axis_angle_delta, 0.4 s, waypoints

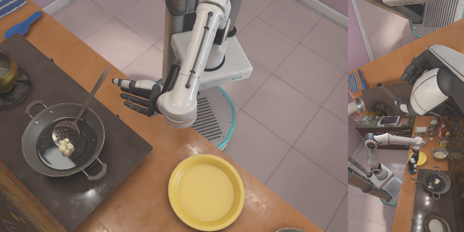R 258 -416 291, -67 -72 -20, -27 48 -83, 42, tips 22 35 176, 30 99 178, 6 98 178, -18 99 173, -39 102 155. Camera 826 -488 1122, -43 21 -88, 32 94 6

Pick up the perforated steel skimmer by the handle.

position: -4.0 -3.4 -0.4; rotation: -0.31 0.66 -0.68 13.6; gripper: 2.9; thumb: 0.0 0.6 0.0; index: 0.0 -1.0 0.0; middle: 0.0 -0.8 0.0; ring: 0.0 -1.0 0.0; little: 0.0 -1.0 0.0
